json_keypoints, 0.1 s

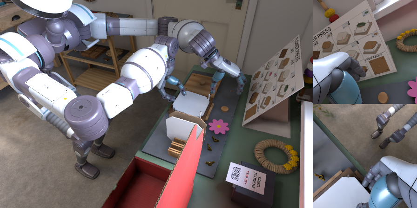R 708 120 73, 62 16 -77, -74 -21 -64, 46, tips 22 28 153, 30 93 154, 6 97 154. L 914 182 119, 2 1 -100, -93 -37 -2, 92, tips 21 -2 153, 30 -115 155, 6 -115 155. Base. Camera 1015 -611 740, -38 64 -67, 89 45 -7
{"right": {"points": [633.8, 101.1, 165.1, 732.5, 127.4, 93.8, 683.4, 113.4, 51.6], "thumb": [21.8, 28.4, 153.1], "index": [30.1, 93.0, 154.2], "middle": [6.2, 97.1, 154.5]}, "left": {"points": [912.0, 181.4, 238.8, 862.0, 161.4, 117.8, 966.2, 202.9, 119.9], "thumb": [21.1, -2.0, 153.4], "index": [30.0, -114.6, 154.8], "middle": [5.7, -114.5, 154.7]}, "base": [0.0, 0.0, 0.000]}

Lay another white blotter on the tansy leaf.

{"right": {"points": [605.5, 98.5, 189.6, 706.4, 124.3, 119.7, 651.6, 110.2, 73.5], "thumb": [21.6, 26.1, 153.4], "index": [30.1, 100.0, 154.2], "middle": [6.2, 95.1, 154.5]}, "left": {"points": [914.8, 153.6, 237.8, 864.8, 133.5, 116.8, 969.3, 175.1, 119.0], "thumb": [21.2, -1.1, 153.4], "index": [30.0, -114.5, 154.9], "middle": [5.7, -113.7, 154.7]}, "base": [0.1, -0.1, 0.000]}
